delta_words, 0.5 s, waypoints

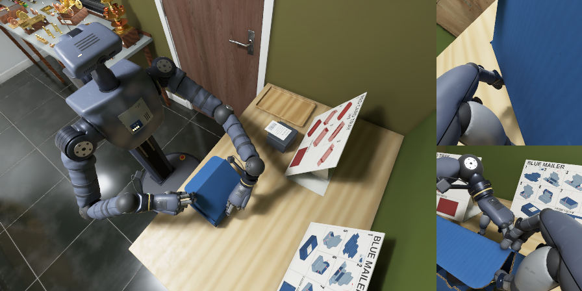R -195 792 276, 52 73 44, 85 -37 -39, 31, tips 14 27 124, 24 69 125, 7 76 125, -10 40 62, -22 39 56. L -7 911 279, -1 100 0, 62 0 78, 96, tips 15 12 123, 22 -105 125, 7 -107 125, -10 -40 66, -21 -39 59. Base. Camera 969, -8 84 53, 100 9 0

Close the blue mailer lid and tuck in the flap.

R down 1 tipaway 0 close 20t501506500i499497500m500496500r500501498l501501499 L away 1 cw 1t500500500i504497499m500500500r500500499l500500500 B500500500
